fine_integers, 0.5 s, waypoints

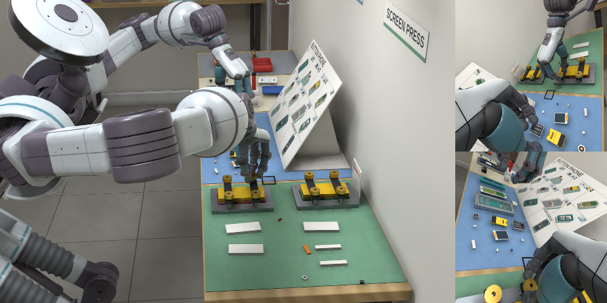R 623 -7 63, 0 0 -100, 55 83 0, 17, tips 20 38 153, 33 75 155, 9 75 154. L 570 240 163, -1 0 -100, -74 67 1, 30, tips 22 -33 153, 34 -83 155, 9 -83 154. Camera 593 -1417 838, -2 89 -45, 100 1 -2
62342,-744,6250,9025,30052,-24,1664,2045,3766,15272,3324,7450,15466,883,7491,15367,56967,24024,16252,12739,-28614,-100,3003,2183,-3286,15314,3398,-8341,15485,892,-8317,15429

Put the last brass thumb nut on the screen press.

62346,-744,6250,9009,30064,-78,3087,2050,3158,15308,3357,8340,15488,889,8377,15410,57053,24054,16263,12726,-28695,-63,3019,2168,-3298,15313,3389,-8401,15441,848,-8263,15399
